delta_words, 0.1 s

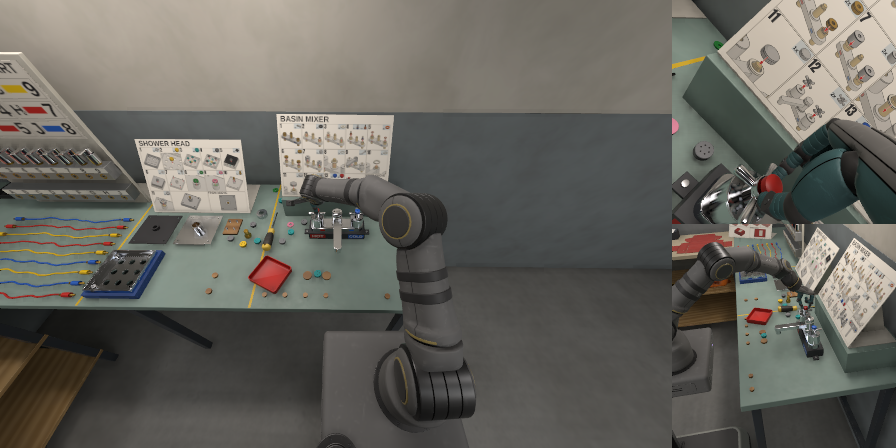R -69 594 569, 2 100 -1, 1 1 100, 8, tips 14 24 104, 13 51 106, 5 38 53. Base. Head 0 50. Camera 1527, 0 77 64, 100 0 0

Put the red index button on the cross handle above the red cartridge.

R right 0 open 1t500498500i500501500m500500500 B500500500
